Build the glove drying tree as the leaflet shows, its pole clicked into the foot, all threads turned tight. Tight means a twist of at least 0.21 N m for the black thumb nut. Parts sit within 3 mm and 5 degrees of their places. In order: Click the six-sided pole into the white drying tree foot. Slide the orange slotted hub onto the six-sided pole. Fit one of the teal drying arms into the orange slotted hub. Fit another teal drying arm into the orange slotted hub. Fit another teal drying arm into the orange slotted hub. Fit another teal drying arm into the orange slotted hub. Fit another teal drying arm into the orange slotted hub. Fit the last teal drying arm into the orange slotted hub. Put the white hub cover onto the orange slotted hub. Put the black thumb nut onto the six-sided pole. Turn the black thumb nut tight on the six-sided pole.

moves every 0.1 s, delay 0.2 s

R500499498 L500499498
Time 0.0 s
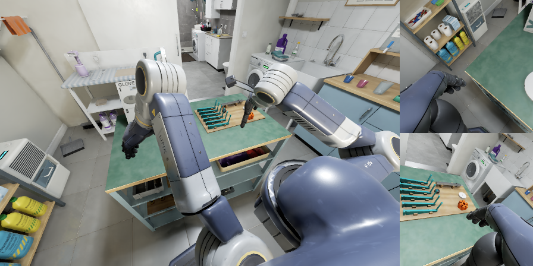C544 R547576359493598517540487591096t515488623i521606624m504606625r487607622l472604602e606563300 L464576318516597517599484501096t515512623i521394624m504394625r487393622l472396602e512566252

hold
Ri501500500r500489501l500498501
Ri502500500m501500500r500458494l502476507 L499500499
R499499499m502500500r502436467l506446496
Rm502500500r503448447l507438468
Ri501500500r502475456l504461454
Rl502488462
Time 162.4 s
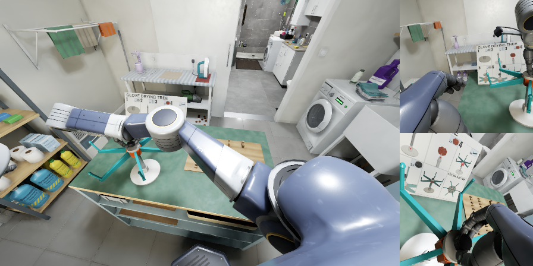C543 R425606348504600499569498572023t513527624i524565625m506565625r490543556l478542550e481554311 L365588290543580542528533410096t515512623i521394624m504394625r487393622l472396602e412537274

Rt505513497i499493498m500495498
R502499500499499500500t502504499i500498499m500498499
R502500500499498500500t500499500i500501500m500501500
R501500501500495500500t500498500i500502500m500502500
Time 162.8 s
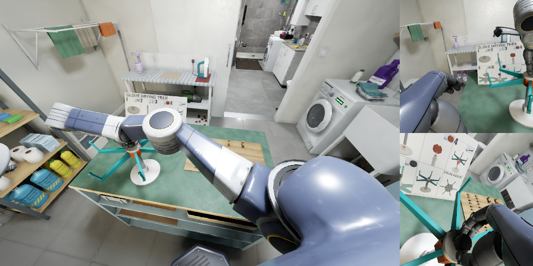C543 R425606348503600500571498570023t513527624i524565625m506565625r490543556l478542550e480554310 L365588290543580542528533410096t515512623i521394624m504394625r487393622l472396602e412537274

R501499500500485500500t501497500i500504500m500504500
R502500499499474499500t501497500i500505500m500504500e525490526
R503500498499468499500t502495500i500506500m500505500r500498504l500499503
R503499497499462500500t501497500r500499504
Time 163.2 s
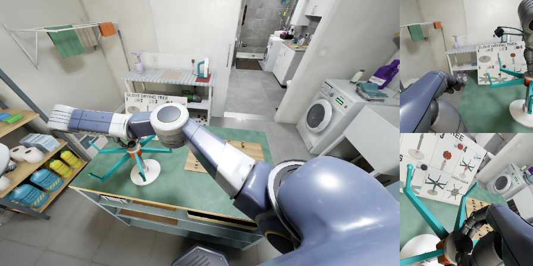C543 R425606349504600501558497581030t513523624i524568625m506569625r490543556l478542550e484553315 L365588290543580542528532410096t515512623i521394624m504394625r487393622l472396602e413537274

R502499497499454500500t501499500r500498507l501498506
R502499497499450500500r500500504l500499503e545492528
R502500497499449500500r500500504
R502500498499449500500t501500500r500500502l500500502e547500521
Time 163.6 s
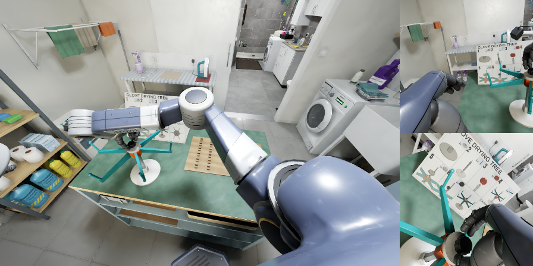C544 R425606348504600503499497600038t514520624i524573625m506573625r490541561l478540555e500549328 L365588289543580542528533410096t515512623i521394624m504394625r487393622l472396602e413536274

R502500498499449500500r500500502
R502499498500452500500e539511513
R502499498500457501500r500499501l500500502e529508508
R501499499499459501500r500499501
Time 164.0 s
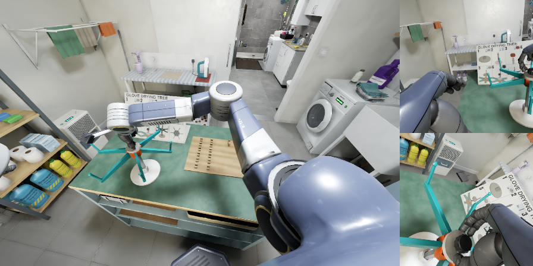C544 R426606347502600504430498571038t515521624i524573625m506573625r490541564l478539557e520548337 L365588289543580542528532410096t515512623i521394624m504394625r487393622l472396602e412537274

R501499500499460501500l501500501
R502500500499461500500r500500501l501500501e505526502 Le499501500
R502500500500461500500
R501500499500459500500
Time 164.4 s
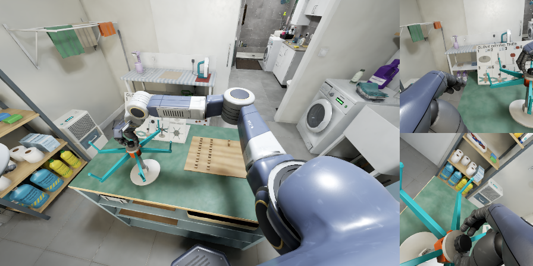C544 R426605347499600505402498517038t515520624i524573625m506573625r490540565l479539559e530554340 L365588290543580542528533410096t515512623i521394624m504394625r487393622l472396602e412536274

R501500499500458500500
R502500499500457500500
R502500499500458500500
R502500499500472500500
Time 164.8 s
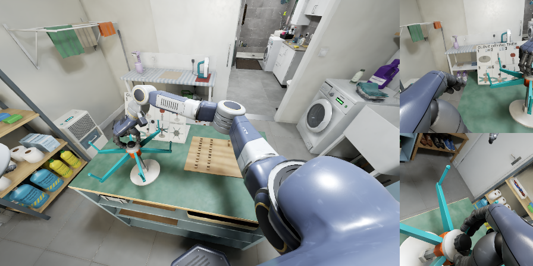C544 R426606347497600503410498457038t515520624i524573625m506573625r490540566l479539560e525564339 L365588289543580542528532410096t515512623i521394624m504394625r487393622l472396602e412537274

hold
R502499499
R502499499500500500500
hold
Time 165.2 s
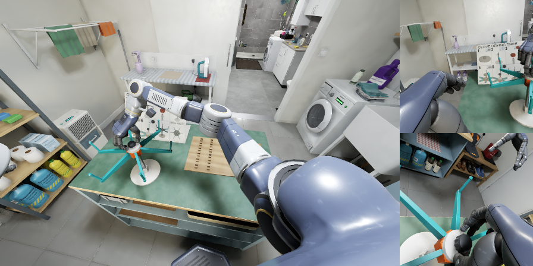C544 R426606347496600501429498430038t515520624i524573625m506573625r490540566l479539560e514565335 L365588289543580542528532410096t515512623i521394624m504394625r487393622l472396602e413537274

hold
Rt500502500i500497500m500497500
R502499500501501500500t500504500i500495500m500495500
hold
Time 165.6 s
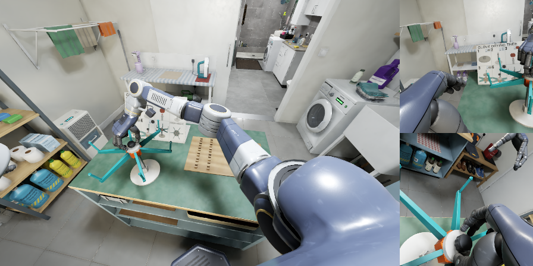C544 R426606347496600501429498430038t515520624i524573625m506573625r490540566l479539560e513565335 L365588289543580542528532410096t515512623i521394624m504394625r487393622l472396602e412537274

R503499499500501500500t500504500i500495500m500495500
R502500499500502500500t500503500i500495500m500495500
R501500499500505500500t500503500m501500500
R501500499500521500500t500499500i500499500m500499500e522501507
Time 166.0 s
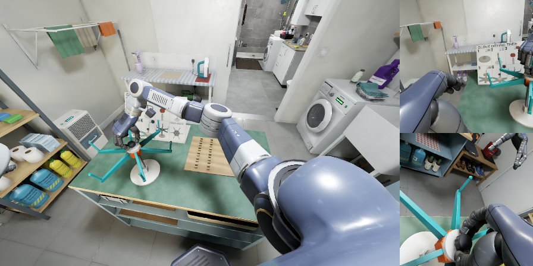C544 R426606347496600502428498431028t515525624i524568625m506568625r490540566l479539560e514565335 L365588289543580542528532410096t515512623i521394624m504394625r487393622l472396602e412537274

R501500499500538500500t501507499i499498499m500497499r500500499l500500499
R502499499500543501500t501512497i499495498m499494498r500500497l500500497
R501498499500542501500t501513497i499494498m500493497e525487506
R500498499500541501500t501512497i499493498m500492497r500500497
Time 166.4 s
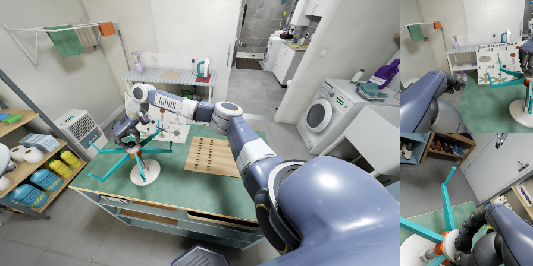C544 R426606347498600503407499464025t515526624i524566625m506567625r490540566l479539559e523565338 L365588289543580542528532410096t515512623i521394624m504394625r487393622l472396602e412537274

R500498499500540501500t501513496i499492498r500500497l501501498
R500498499500540501500m499492497l501501498
R500498499500541501500t501515496i499492498m499491497r500500497l501501498e486482497
R500498499500542501500r500500497l500500498
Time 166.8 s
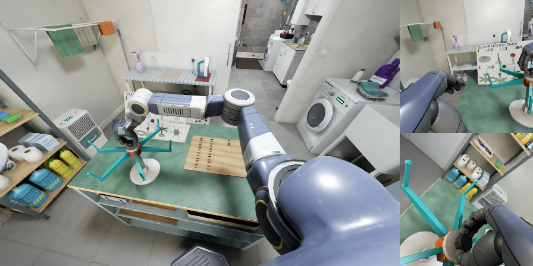C544 R426604347499600505403498524023t515527624i524565625m507566625r490540562l479540556e531555340 L365587289543580542528532410096t515512623i521394624m504394625r487393622l472396602e413536274

R500499500500544501500t501513497i499493498l500500498
R500499500500548500500t501510498i499495499m500494498r500501497l500500498e459488487
R500499500500551500500t502512498m500493498l500501498
R500499501500552500500t502514496i499494498m500492497
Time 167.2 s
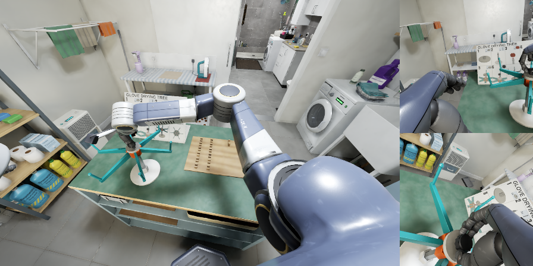C544 R426606347501600504437498578023t514527624i524564625m506566625r490540559l479540553e522550338 L365588289543580542528532410096t515512623i521394624m504394625r487393622l472396602e412537274

R501499501500552500500t503516496i499493498m500491497r499501499l500501499e449503474
R501499501500552500500l500501499
R501499500500548500500i499494499r499501499
R502499500500538500500i499495499m499492497r500501499
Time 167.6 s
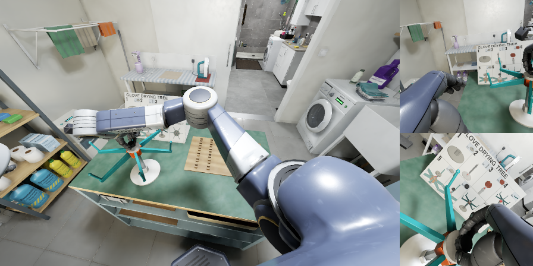C544 R425606348504600502510498599023t514526624i524563625m507565625r490542557l478542552e502549329 L365588290543580542528532410096t515512623i521394624m504394625r487393622l472396602e412537274

R502499500500531500500
R501499501500528500500t503514496i499495498m499492497
R502499500500520500500t503513497m500493497
R502499499500509500500t504512497i499496499
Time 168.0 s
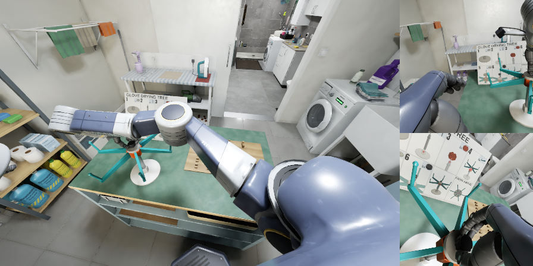C544 R425606348504600500562498579023t514527624i524564625m506566626r490543556l478542551e486553316 L365588290543580542528532410096t515512623i521394624m504394625r487393622l472396602e413537274

hold
Rt504513497m500492497
Rt504512497
Rt501506499i500498499m500496499
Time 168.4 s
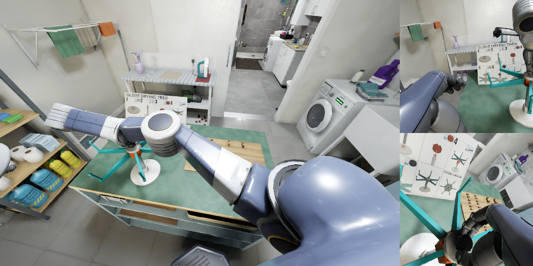C544 R426606348504600499571497570023t514527624i524564625m506566626r490543556l478542551e480555309 L365588290543580542528532410096t515512623i521394624m504394625r487393622l472396602e413537274

R502499500500499501500t499500500i500501500m500501500
R502499500500498501500t500498500i500502500m500502500
R502500500499497501500t500497500i500503500m500503500
R502500500499489500500t500496500i500504500m500504500e510495512
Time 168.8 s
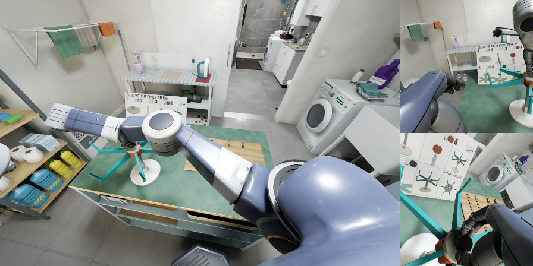C544 R425606348504600500571497570026t514526624i524565625m506567626r490543556l478542551e480555310 L365588290543580542528533410096t515512623i521394624m504394625r487393622l472396602e413537274

R502500499499477500500t501495500i500507500m500505500r500499502l500499502
R503500498500471500500t501497500r500499504l500499503
R503499498500467500500m500502499r500497505l501498506
R502499499499458500500r500499506l500499503e537490529
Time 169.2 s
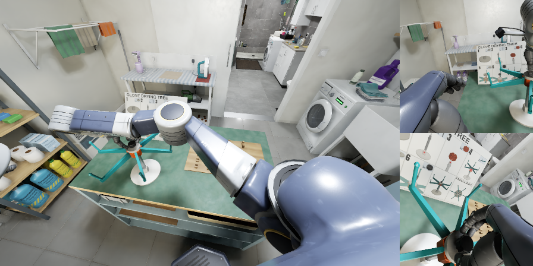C544 R426606348504600500552498585035t514521624i524571625m506572626r490542557l478542552e486553316 L365588290543580542528532410096t515512623i521394624m504394625r487393622l472396602e413537274

R501500498499449500500r500500504l501498504
R502500497500444500500r500501503l501499503e552494529
R503499498500443500500r500500502l501499503
R503499498499445500500r500500502e551506520
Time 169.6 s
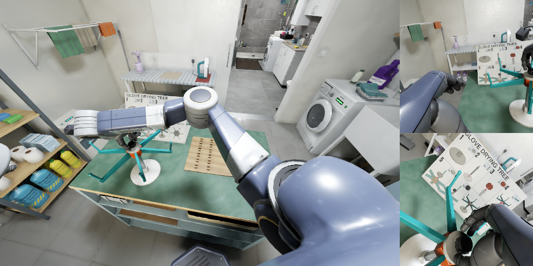C544 R425606348504600503487498599038t514521624i524573625m506573625r490541563l478539557e503549329 L365589289543580542528532410096t515512623i521394624m504394625r487393622l472396602e412537274

R502499498499447501500e544506514
R502499499499452501500r500500501
R502499500500457501500e522516506
R501500500500460501500
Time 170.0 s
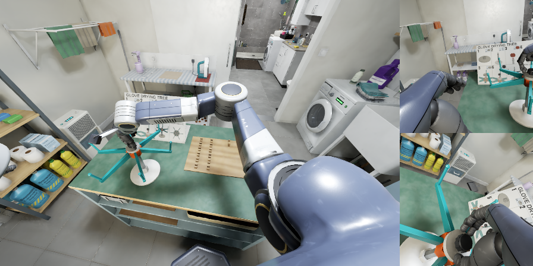C544 R426606347501600505418498558038t514521624i524573625m506573625r490541565l479539559e523549338 L365588289543580542528533410096t515512623i521394624m504394625r487393622l472396602e412537274

R501500501499461500500
R502499501499461500500
R502500499500465501500
R501500498500479501500e490509498
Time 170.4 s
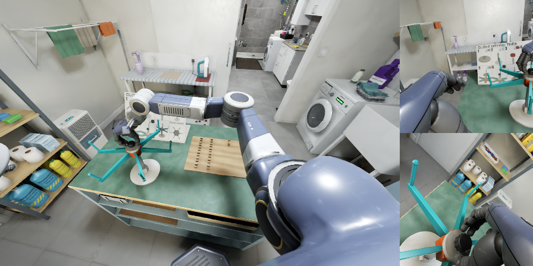C544 R426605347499600504400499501038t514521624i524573625m506573625r490540566l479539559e530558340 L365588290543580542528532410096t515512623i521394624m504394625r487393622l472396602e412536274

R501500499500492500500
hold
hold
R502499499500501500500t501505500i500495500m500495500
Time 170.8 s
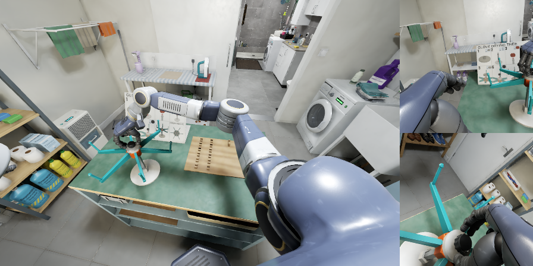C544 R426606347497600503403498474038t514521624i524573625m506573625r490540566l479539559e528563339 L365588289543580542528532410096t515512623i521394624m504394625r487393622l472396602e412537274

hold
R502499500501501500500i500495500
R502499499501502500500t500504500i500495500m500495500
R501499499500502500500i500496500
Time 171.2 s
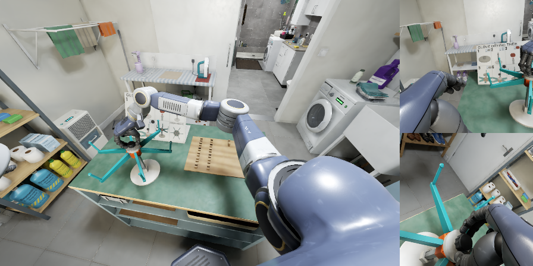C544 R426606347497600503403498475030t515525624i524569625m506569625r490540566l479539559e528563339 L365588289543580542528532410096t515512623i521394624m504394625r487393622l472396602e412537274

R501499499500504500500t500501500m499500500
R501499499500517500500t500505499m500498499
R501500499500531500500t501512497i499495498m500495498r500500497l500500498
R501499499500537501500t502515496i499494498m500493497e505474500
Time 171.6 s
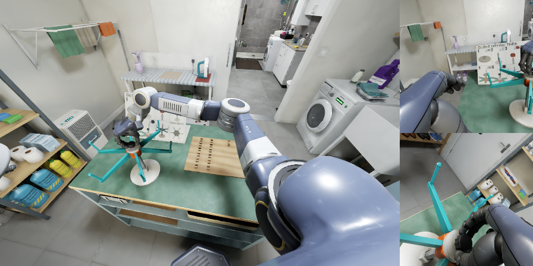C544 R426606347498600504402498482027t515525625i524566626m506568625r490540566l479539559e529563339 L365588289543580542528532410096t515512623i521394624m504394625r487393622l472396602e412537274

R500499499500538501500t502510497i499496498m500495498r500500497l501500497e497478499
R500499499500539500500t502509498i499496499r500500497l501501497
R499499499500541500500
R500499500500546500500r500500497l500500498e469484491
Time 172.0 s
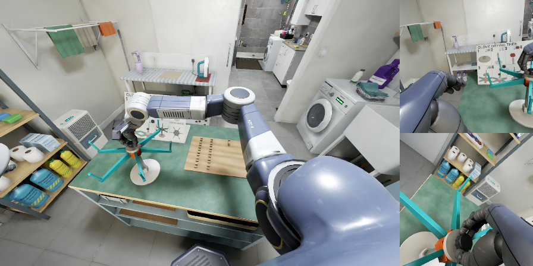C544 R426607347500600505407498536024t515528624i524566625m506567625r490540563l479539557e530555340 L365588290543580542528533410096t515512623i521394624m504394625r487393622l472396602e412537274

R500499500500550501500t502512497i499494499m499494498r500500497l500500498
R500499500500554501500t502514496i499493498m499493497l500500498e451494482
R500499501500556500500r500501497l500501498
R500499501500556500500t502516496i499492498m500491498l500501498e444505471
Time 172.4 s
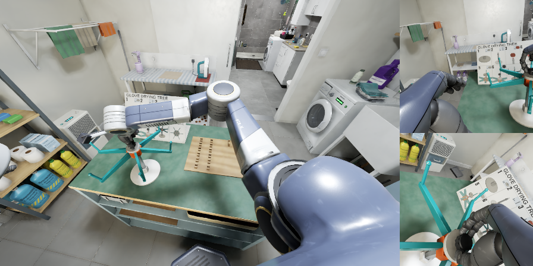C544 R426606347502600503453498588023t515528624i524565625m506567625r490540559l479540554e518548336 L365589290543580542528533410096t515512623i521394624m504394625r487393622l472396602e412537274

R501499501500554500500m500492498
R502499501500545500500
R502499500500535500500i499494498r499501499l500501499
R502499500500529500500
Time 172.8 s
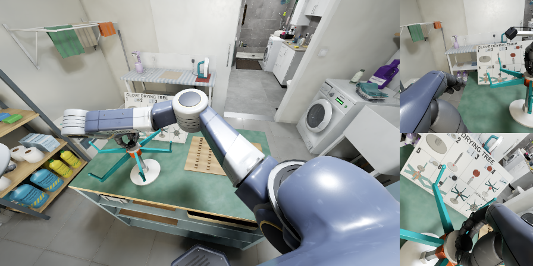C544 R425606348503600501531498595023t514527624i524564625m506566625r490541557l478541552e496549325 L365588290543580542528533410096t515512623i521394624m504394625r487393622l472396602e413537274

R502500500500527500500t503515496
R502499500500520500500
hold
hold
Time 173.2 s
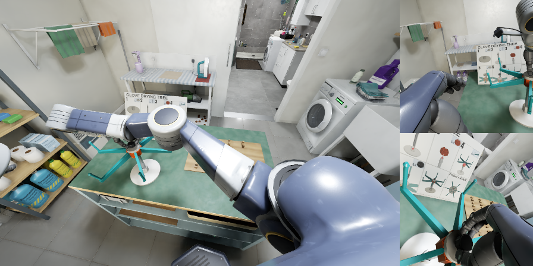C544 R425606348504600500569498573023t514527624i524564625m506566625r490542556l478542551e483554313 L365588290543580542528532410096t515512623i521394624m504394625r487393622l472396602e413536274

R502499500500500500500
hold
R502499499
Rt504514496i498495498m500493497r500501500
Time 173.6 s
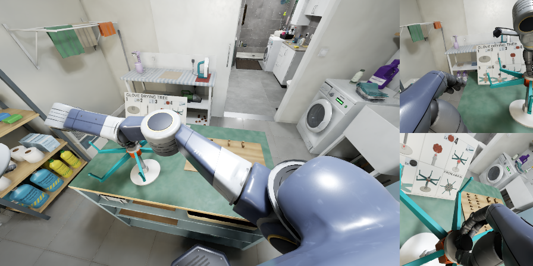C544 R425606348504600499571498570023t514527624i524564625m506566625r490542556l478542551e480555309 L365588290543580542528532410096t515512623i521394624m504394625r487393622l472396602e412536274

Ri498495499
Rt502506499i499497500m500497499
R502499499500499501500t499500500i501499500m500500501r500499500
R502499499500498501500t499498500i501501499m500501500
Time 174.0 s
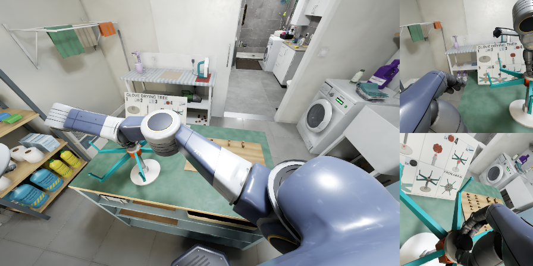C544 R425606348504600499571498570023t515528624i523565625m506567625r490543556l478542551e480555309 L365588290543580542528532410096t515512623i521394624m504394625r487393622l472396602e413536274

R502500499500497500500t500497500i501502500m500503500
R502500499500489500500t500496500i500504500m500504500e508494512
R502500499500478500500t500495500i500506500m500506500r500499502l500499502
R503499499500472500500t501496500i499506500r500499503l500499503
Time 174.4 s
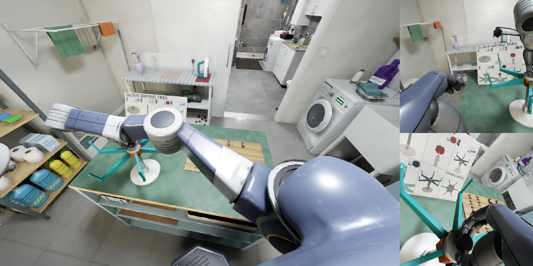C544 R425606348504600500568498573028t514525624i524566625m506569626r490542556l478542551e481554311 L365588290543580542528532410096t515512623i521394624m504394625r487393622l472396602e413537274

R503499499499469500500m500502499r500499507l501498506
R503499499499460500500l500500504e535490528
R502499498500450500500m500499500l500500502
R503499497500444500500r500500502l500500502e551492529
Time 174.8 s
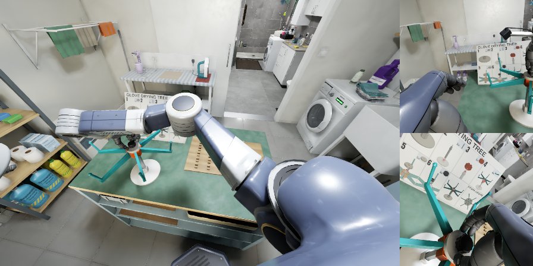C544 R425606348504600501529498596038t515521624i524573625m506574625r490540561l478540555e492550322 L365588290543580542528532410096t515512623i521394624m504394625r487393622l472396602e413537274

R503499498500443500500r500500502
R503499498499445500500r500500502e550504520
R502500498499448500500r500500502l501500501e545507515
R502499500500453501500l501500501e535509510
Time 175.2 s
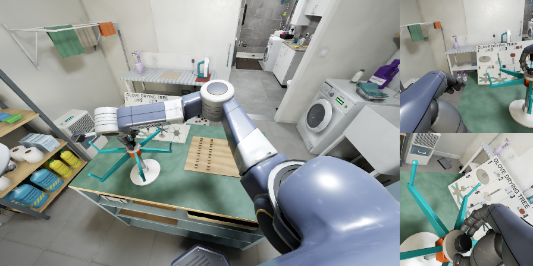C544 R426606347503600504449498586038t515520624i523573625m506573625r490540565l478540558e513547334 L365588289543580542528532410096t515512623i521394624m504394625r487393622l472396602e412537274

R501499500500458501500
R501499500499461501500l500499501
R501499500499463501500
R502500501500463500500e498525501
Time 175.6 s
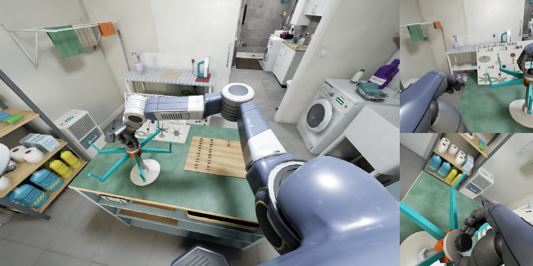C544 R426606347500600505406498533038t515520624i523573625m506573625r490540566l479540559e529551339 L365588289543580542528532410096t515512623i521394624m504394625r487393622l472396602e412537274

R502500500500463500500
R502499499500473500500
R501500499500488500500
R501500499
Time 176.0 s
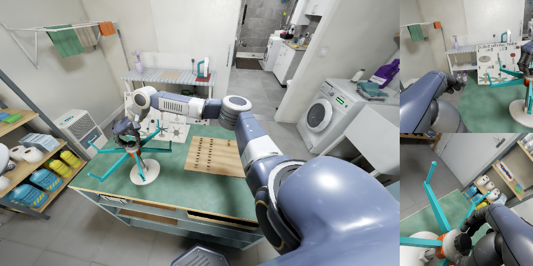C544 R426605347497600503402498480038t515520624i523573625m506573625r490540566l478539559e529561340 L365587289543580542528532410096t515512623i521394624m504394625r487393622l472396602e412536274

hold
hold
hold
hold
R501500500
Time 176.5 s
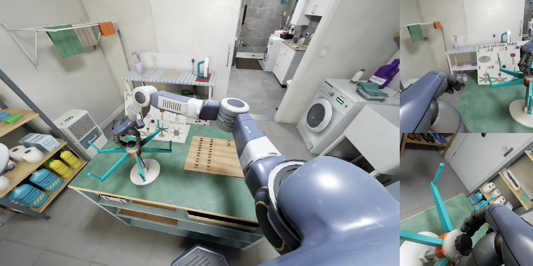C544 R426605347497600503403498475038t515520624i523573625m506573625r490540566l478539559e528562339 L365588289543580542528532410096t515512623i521394624m504394625r487393622l472396602e412536274

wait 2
Rt500501500i500499500m500498500
R502499499500501500500t500505500i500495500m500495500
hold
R501499499500501500500t500504500i500495500m500495500
R501499499500502500500t500504500i500495500m500495500
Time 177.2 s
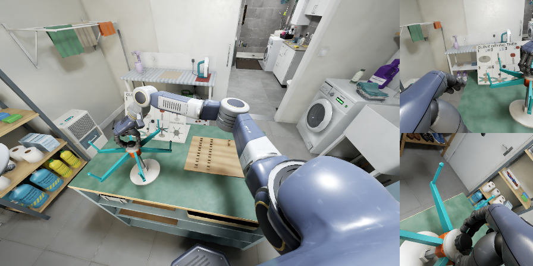C544 R426605347497600503403498476032t515523624i524570625m506570625r490540566l478539559e528562339 L365588289543580542528532410096t515512623i521394624m504394625r487393622l472396602e412536274

R501499499500505500500
R501499499500517500500t500501500i500499500m500499500e508488501
R501499499501531501500t501508498i499497499m500496498r500500498l500500499
R501499499501538501500t502515496i499494498m500493497r500500497l501500497
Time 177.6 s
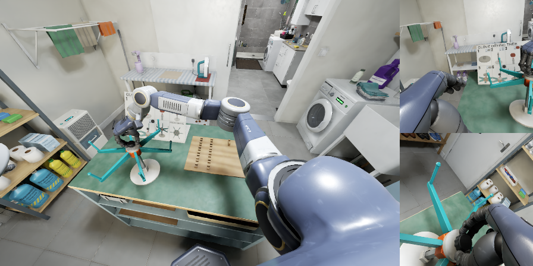C544 R426605347498600503401498483026t514525624i524566626m506566626r490540566l478539559e528562339 L365588289543580542528532410096t515512623i521394624m504394625r487393622l472396602e413536274

R500500498500539500500
R499499499499538500500t502514496i499493498r500500497l501501497e487497498
R499499499499541501500t503515496i499493498m500492497r500500497l501501497e478516497
R499500500500548501500e466511493
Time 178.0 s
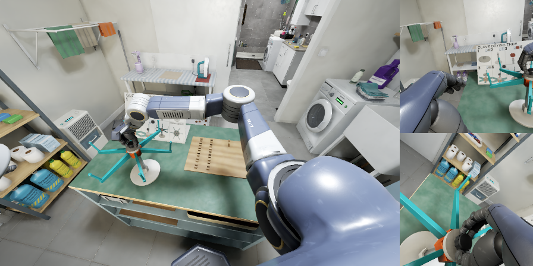C544 R426607347500600505407498537024t514527624i524566625m506566625r490540563l479539557e530552340 L365589289543580542528532410096t515512623i521394624m504394625r487393622l472396602e412537274

R499499500500547500500m500493497r500500497l500500498
R499499500501529500500
Rr500501497l500500498
hold
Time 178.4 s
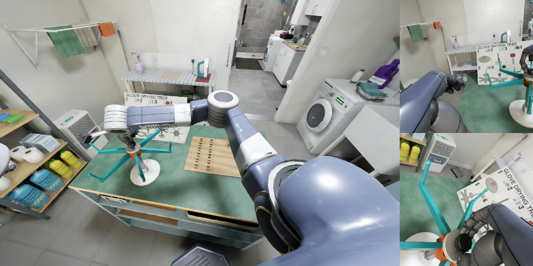C544 R425606347502600504448498585024t514526624i524565625m506566625r490540560l479540554e518555337 L365588290543580542528533410096t515512623i521394624m504394625r487393622l472396602e412537274

R501499500
R501499500499506500500t504516496r500501498l500501499
R500499500499523500500
R499499501500539500500e463498483
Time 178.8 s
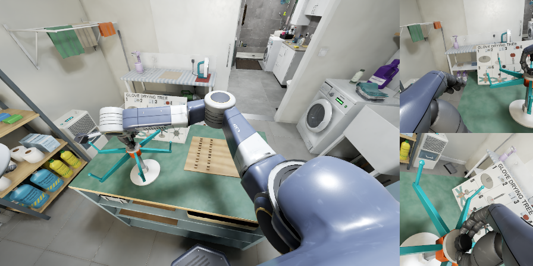C544 R425606347502600504452497587024t514526624i524565625m506566625r490541558l479540552e516555336 L365588290543580542528532410096t515512623i521394624m504394625r487393622l472396602e412537274

R499499501500545500500r499501499l500501499
R500499501500546500500
R500499502500546500500
R501499502500541500500e459502467
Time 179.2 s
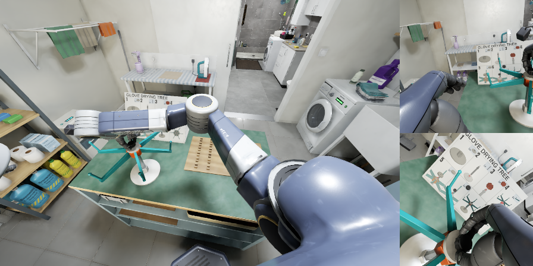C543 R425606348504600502506498600024t514526624i524564625m506565625r490542556l478541551e503555331 L365588290543580542528533410096t515512623i521394624m504394625r487393622l472396602e412537274

R501500501500524500500
R501499500t506517496r500501500
Rt507518495i499494498m500491497
hold
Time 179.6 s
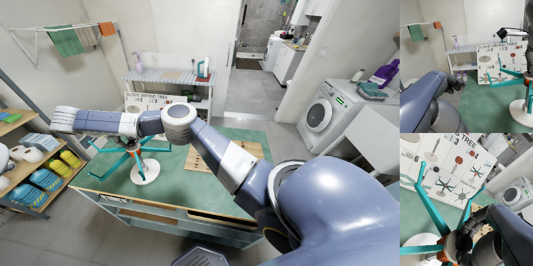C543 R425605348504600501550497586024t513527624i523564625m506566625r490542556l478542551e488555320 L365587290543580542528533410096t515512623i521394624m504394625r487393622l472396602e413536274

Rt504513497i499496499m500494498
Rt501504500i500499500m500499500
Rt499499500i500501500m500501500
R501499501499498500500t499498500i500502500m500503500
